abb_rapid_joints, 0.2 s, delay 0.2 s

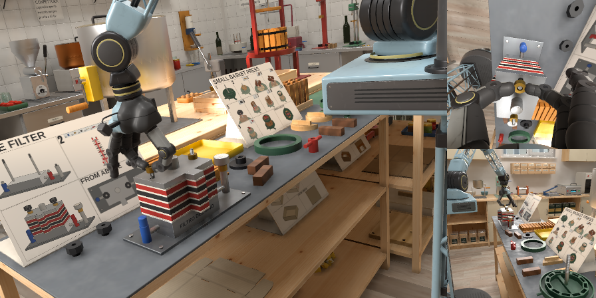R joints -59 41 -21 107 14 39 33, 530 409 169, 0 -10 -99, 100 -4 0, 17, tips 0 -24 157, 30 95 176, 0 16 160, -30 102 174. Torso joints 660. Base. Camera -110 1036 472, 54 -79 -30, -84 -52 -13
MoveAbsJ [-58.8,40.7,-20.8,106.8,14.3,39.4,33.0], vmax, fine, tool0;
g_MoveTo 17.0;
Set_thumb [0.0,-24.4,157.3];
Set_index [30.3,95.5,175.8];
Set_middle [0.0,16.0,159.7];
Set_ring [-30.3,101.9,174.0];
Set_torso [659.6];
Set_base [0.0,0.0,0.0];

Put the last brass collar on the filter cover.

MoveAbsJ [-58.5,41.7,-20.3,106.8,14.6,38.4,32.8], vmax, fine, tool0;
g_MoveTo 2.6;
Set_thumb [0.0,-19.9,155.2];
Set_index [30.3,95.2,175.9];
Set_middle [0.0,8.6,156.1];
Set_ring [-30.3,107.8,169.7];
Set_base [0.1,0.0,0.0];
